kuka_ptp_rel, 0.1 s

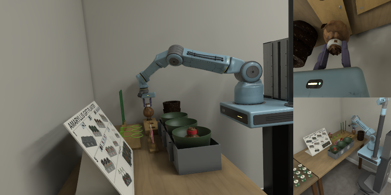R joints 7 68 -48 68 28 77 21, 630 -312 143, 0 0 -100, 99 -15 0, 33. Torso joints 581. Base. Camera 684 1058 369, -5 -99 -12, -99 6 -9

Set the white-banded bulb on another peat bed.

PTP_REL {A1 0.02, A2 -0.47, A3 -0.12, A4 -0.13, A5 -0.57, A6 0.60, A7 -0.06}
GRIP(27.8)
